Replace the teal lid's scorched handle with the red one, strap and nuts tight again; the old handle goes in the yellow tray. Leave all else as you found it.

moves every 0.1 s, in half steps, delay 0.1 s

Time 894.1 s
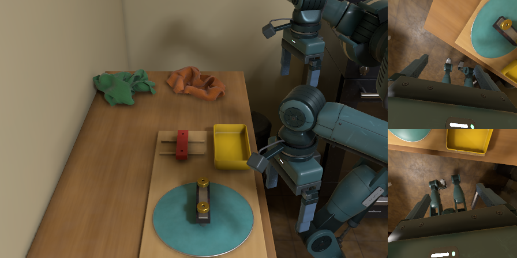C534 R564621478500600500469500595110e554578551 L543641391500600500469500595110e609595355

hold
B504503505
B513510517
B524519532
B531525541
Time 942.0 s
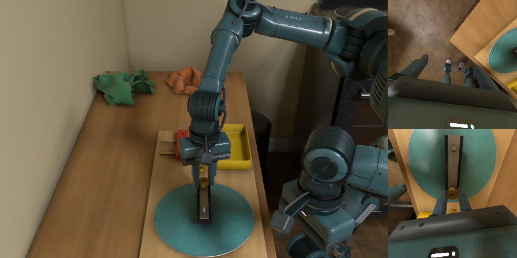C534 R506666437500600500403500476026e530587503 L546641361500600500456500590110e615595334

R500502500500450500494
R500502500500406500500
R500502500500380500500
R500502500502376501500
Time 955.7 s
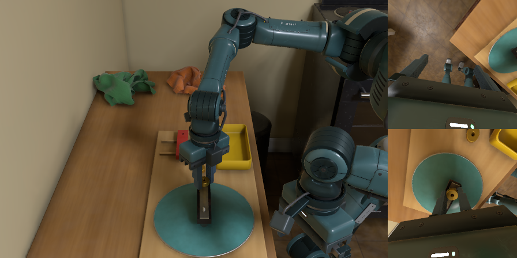C534 R506666437500600500573500568025e528597506 L545641361500600500456500590110e615595334

R500500500502376501500e500502500
R500500500502376501500
R500500500502374501500
R500500500503376499500
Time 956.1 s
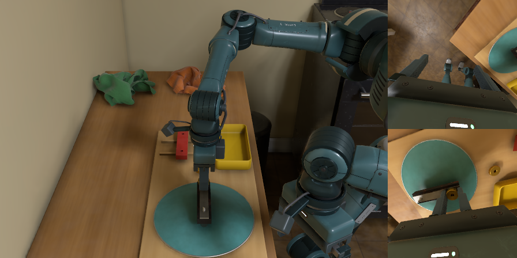C534 R506666437500600500493500600025e528598507 L545641361500600500456500590110e615595334

R500500500502382501500
R500500500502426501500
R500500500502470501500
hold
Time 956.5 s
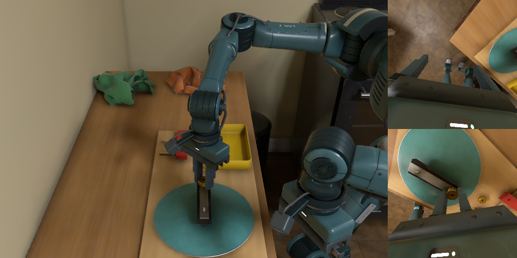C534 R506666437500600500427500568025e528599507 L545641361500600500456500590110e615595334

hold
R500500500500502500510
R500500500500512500508
R500500500500550500500e500488496
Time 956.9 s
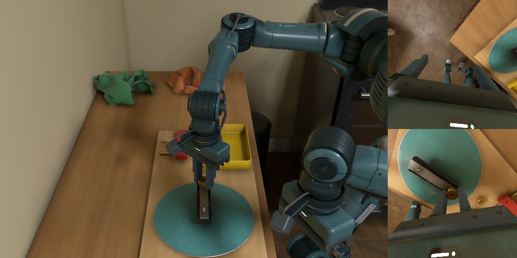C534 R506666437500600500425500567028e528599507 L545641361500600500456500590110e615595334

R500500500500592500500
R498498499500616500500
R500500500500622500500
R500500500500624500500
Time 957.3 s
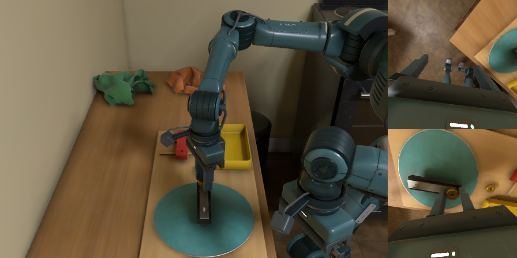C534 R506666437500600500471500596033e528598507 L546641361500600500456500590110e615595334

R500500500500624500500
R500500500500624500500e501492498
R500500500500624500500
R500500500499624502500
